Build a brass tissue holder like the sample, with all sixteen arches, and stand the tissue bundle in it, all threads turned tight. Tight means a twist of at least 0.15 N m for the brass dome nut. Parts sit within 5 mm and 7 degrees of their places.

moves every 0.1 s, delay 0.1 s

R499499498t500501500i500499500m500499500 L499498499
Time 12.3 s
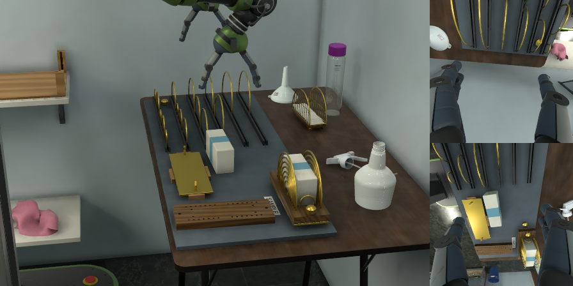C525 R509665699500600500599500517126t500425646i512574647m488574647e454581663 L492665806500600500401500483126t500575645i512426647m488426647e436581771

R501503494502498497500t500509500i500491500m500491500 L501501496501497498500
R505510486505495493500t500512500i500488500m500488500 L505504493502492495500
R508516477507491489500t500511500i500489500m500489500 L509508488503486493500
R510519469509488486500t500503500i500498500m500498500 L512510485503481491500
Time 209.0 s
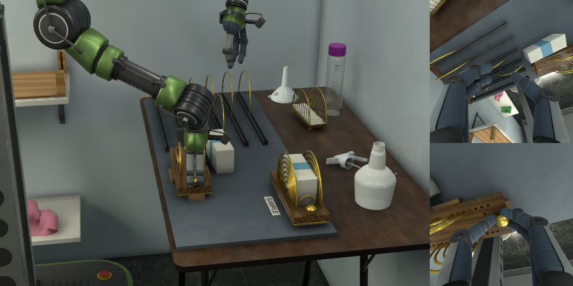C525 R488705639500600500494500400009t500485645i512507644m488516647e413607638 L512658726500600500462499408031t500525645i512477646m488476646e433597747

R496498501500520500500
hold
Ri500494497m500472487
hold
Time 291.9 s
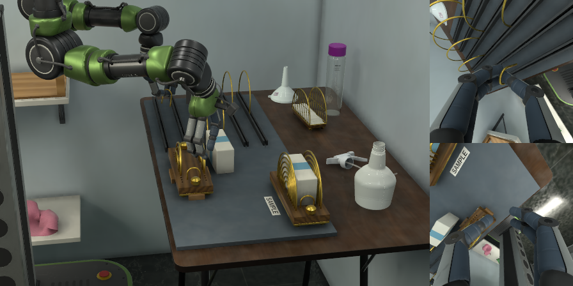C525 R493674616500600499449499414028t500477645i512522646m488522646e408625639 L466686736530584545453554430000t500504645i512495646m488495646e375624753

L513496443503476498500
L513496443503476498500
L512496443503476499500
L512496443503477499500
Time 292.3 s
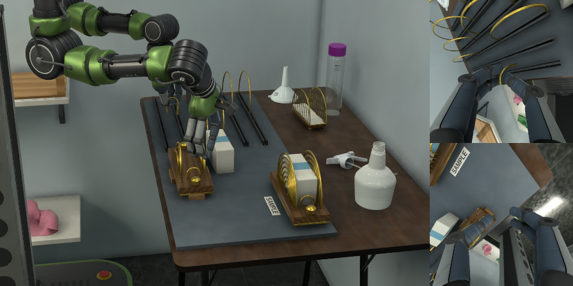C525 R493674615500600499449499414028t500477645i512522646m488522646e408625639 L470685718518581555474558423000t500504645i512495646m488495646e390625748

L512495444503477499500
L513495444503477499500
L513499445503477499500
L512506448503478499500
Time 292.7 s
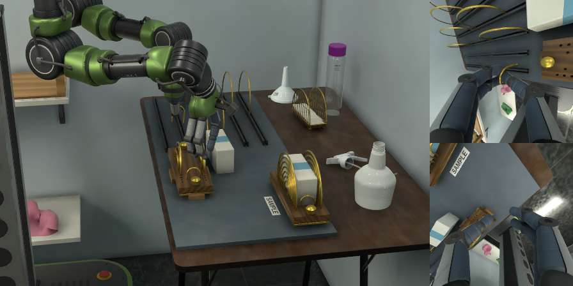C525 R493674615500600500449500414028t500477645i512522646m488522646e408625639 L475684700504579561495562421000t500504645i512495646m488495646e405623736

L510516455503481500500
L508525465502485500500
L505529478501490500500
L501527489
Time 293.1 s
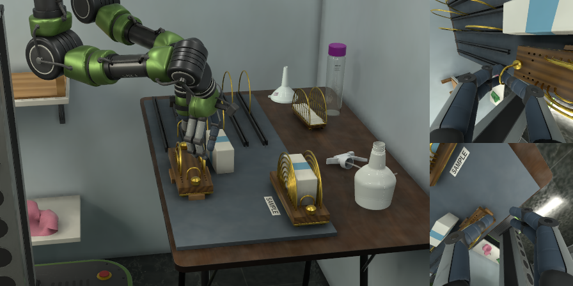C525 R493674615500600500449500414028t500477645i512522646m488522646e408625639 L479690686490576564511565425000t500504645i512495646m488495646e419616721

L499520496
L499511500
hold
hold
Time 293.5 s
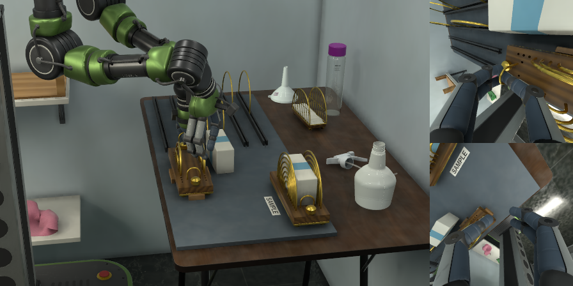C525 R493674615500600500449500414028t500477645i512522646m488522646e408625640 L479696684489576564513565425000t500504645i512495646m488495646e423613717

hold
hold
hold
hold
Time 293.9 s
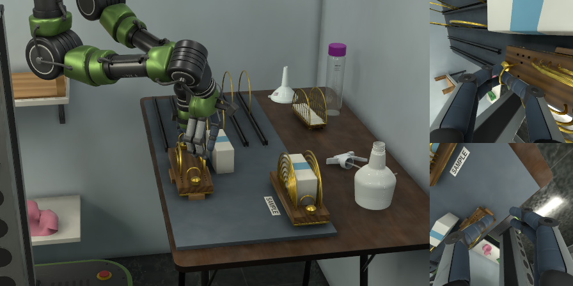C525 R493674615500600500449500414028t500477645i512522646m488522646e408625639 L479696684489576564513565425000t500504645i512495646m488495646e423613717

hold
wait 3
L499501500
hold
L499502499
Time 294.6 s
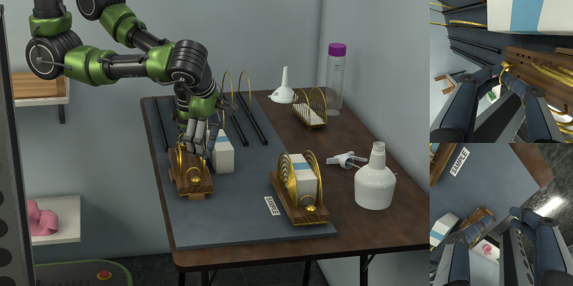C525 R493674615500600500449500414028t500477645i512522646m488522646e408625639 L479696684489576564513565425000t500504645i512495646m488495646e423613717

L500503498
L500506498
L499509499
L499511500
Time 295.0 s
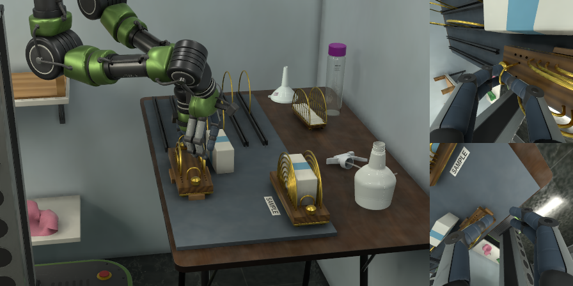C525 R493674615500600500449500414028t500477645i512522646m488522646e408625639 L479698683489576564513565425000t500504645i512495646m488495646e424612716

L498511501
L499508501
hold
hold
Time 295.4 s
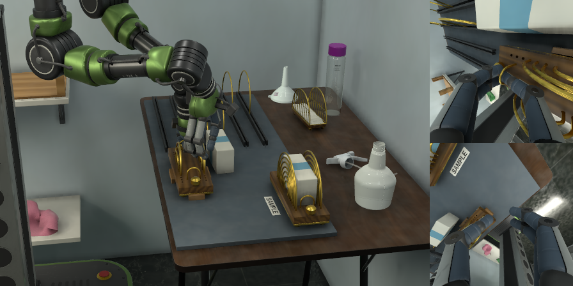C525 R493674615500600500449500414028t500477645i512522646m488522646e408625639 L479701683489576564513565425000t500504645i512495646m488495646e426611714

hold
hold
Lt500498499
Lt500503500i500497500m500497500
Lt500511500i500491500m500491500
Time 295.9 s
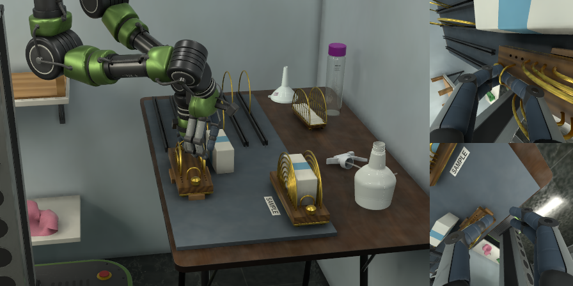C525 R493674615500600500449500414028t500477645i512522646m488522646e408625640 L479701683489576564513564425000t500504645i512495646m488495646e426611714

Lt500514500i500488500m500488500
Lm500490500
hold
hold
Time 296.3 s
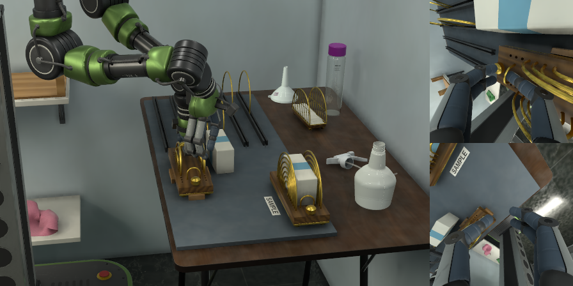C525 R493674615500600500449500414028t500477645i512522646m488522646e408625640 L479701683489576564513564425017t500518645i512484646m488484646e426611714

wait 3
R499498501 L499498501
R499493501e501494500 L499493501e501493500
R499484501e501485500 L499485501e501485499
R499475501e501477500 L499475501e500477500
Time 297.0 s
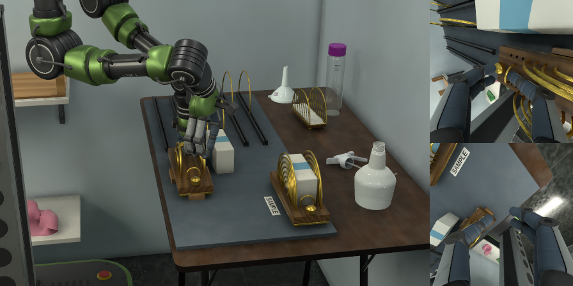C525 R493673615500600500449500414028t500477645i512522646m488522646e408625639 L479700683489576564513565425019t500519645i512482646m488483646e426611714

R499468501e501473499 L499468501e499474501
R499466501e501472499 L499466501e499473502
R499467501e501472499 L499468501e499473501
R499470501e501472499 L499471501e501472500
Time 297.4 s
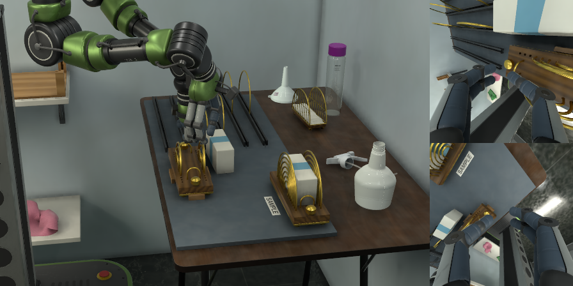C525 R493663615500600500449500414028t500477645i512522646m488522646e408617639 L479691683489577563513564425020t500519645i512482646m488483646e425603715

R499475500e501472500 L499475501e502471498
R499482500e500476500 L499482501e504472496
hold
hold
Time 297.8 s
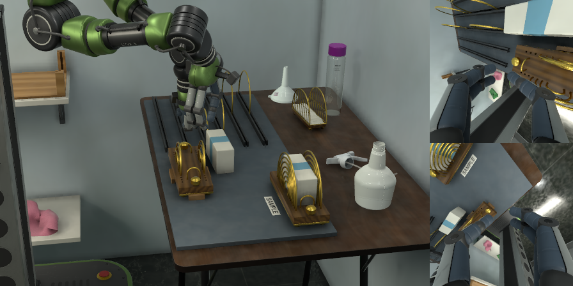C525 R494655615500600500450500414028t500477645i512522646m488522646e408609639 L479683683489576564513565425020t500519645i512482646m488483646e425594715

hold
hold
L499491495
L500484491499501500500
L502476496497507500500
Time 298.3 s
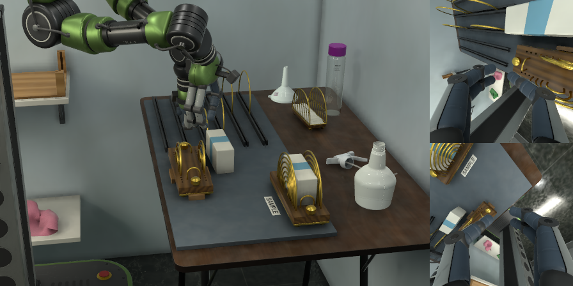C525 R494655615500600500449500414028t500477645i512522646m488522646e408607639 L479683683489576564513565425020t500519645i512482646m488483646e426592714

L504473508495515500500
L506481524491528500500
L508491536488538501500
L509501544486544503500
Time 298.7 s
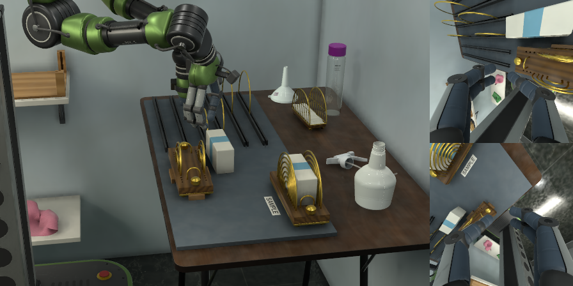C525 R494655615500600500449500414028t500477645i512522646m488522646e408607639 L481675683498580560502561420020t500519645i512482646m488483646e420597720

L510506546485547504500
L511508546485547506500
L512509545486548508500
L513509545488548510500
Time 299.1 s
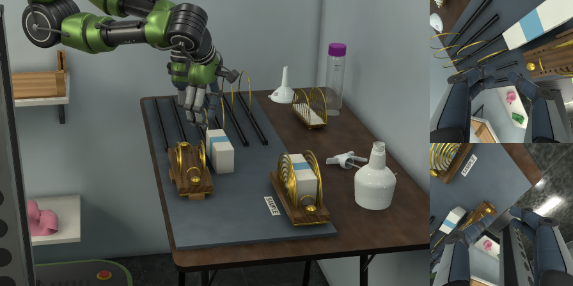C525 R493655615500600500450500414028t500477645i512522646m488522646e408607639 L485677697520589542459546421020t500519645i512482646m488483646e410604735

L513510544489548512500
L513511544491548513500
L513514543492547514500
L511522535495539512500
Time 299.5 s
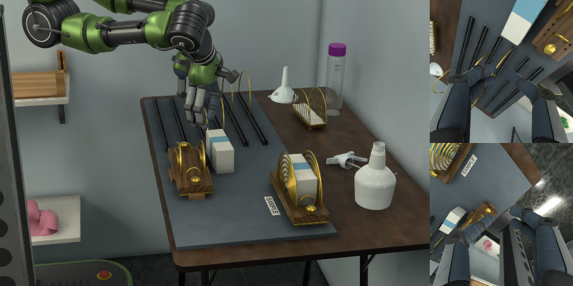C525 R493655615500600500449500414028t500477645i512522646m488522646e408607639 L489680711525595516419530449020t500519645i512482646m488483646e410604741

L507532525497528509500
L503535514499516505500
L501532507
L499521502
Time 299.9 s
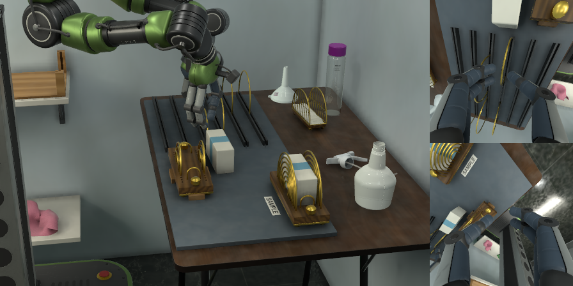C525 R494655615500600500449500414028t500477645i512522646m488522646e408607639 L492689721517598503403518481020t500519645i512482646m488483646e420601741

L499511501
hold
hold
hold
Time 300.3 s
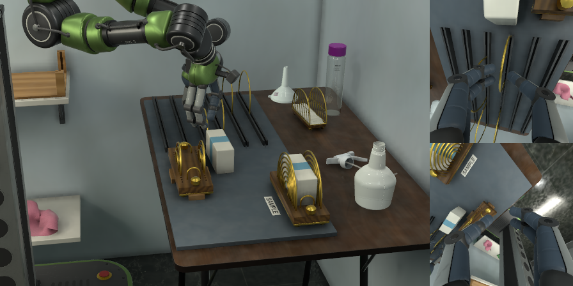C525 R493655615500600500449500414028t500477645i512522646m488522646e408607639 L492695721517599503403517483020t500519645i512482646m488483646e424600741

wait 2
L499499502t500497500i500503500m500503500
L498499503t500496500i500504500m500504500
Lt500496500
Lt500496500i500504500m500504500
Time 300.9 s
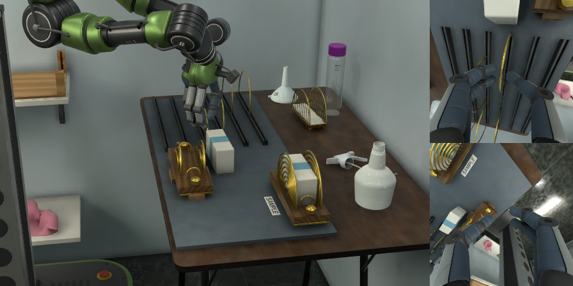C525 R493655615500600500449500414028t500477645i512522646m488522646e408607639 L492695722517598503403517483014t500516645i512485646m488485646e423600741

Lt500496500i500504500m500504500
Lt500496500i500504500m500504500
Lt500496500i500504500m500504500
Lt500496500i500504500m500504500
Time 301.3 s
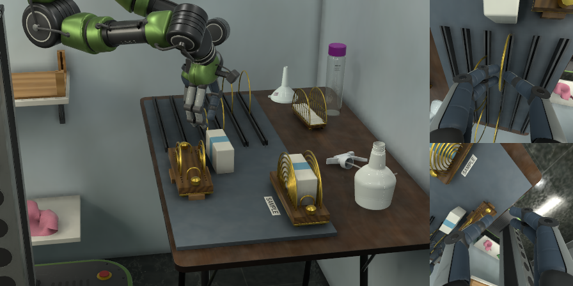C525 R493655615500600500449500414028t500477645i512522646m488522646e408607639 L492695722517598503403517483005t500512645i512489646m488489646e423600741

L499497500t500496500i500504500m500504500
L499493500t500496500i500504500m500504500
L499485500t500499500i500501500m500501500
L499477499t500497499i500502499m500502499
